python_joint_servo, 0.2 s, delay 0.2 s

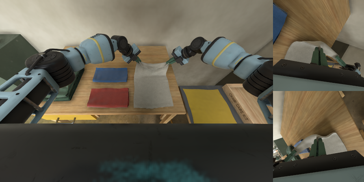R joints 101 35 -93 55 116 -52 -148, 688 -232 905, 30 51 -80, -30 -75 -59, 3. L joints 102 9 -93 50 100 -46 -121, 688 -17 922, 31 -52 -79, 30 -74 60, 3. Torso joints 452. Base. Head 0 57. Camera 156 0 1353, 54 0 -84, 0 -100 0
right.servo_j([1.759, 0.610, -1.615, 0.968, 2.023, -0.902, -2.585])
right.gripper.move(0.003)
left.servo_j([1.783, 0.154, -1.616, 0.881, 1.746, -0.803, -2.107])
left.gripper.move(0.003)
torso.move(0.452)
base.move(0.000, 0.000, 0.000)
head.move(0.001, 1.001)

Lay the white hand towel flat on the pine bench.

right.servo_j([1.772, 0.705, -1.683, 1.154, 2.013, -0.855, -2.493])
right.gripper.move(0.000)
left.servo_j([1.796, 0.251, -1.693, 1.104, 1.695, -0.761, -1.940])
left.gripper.move(0.001)
torso.move(0.451)
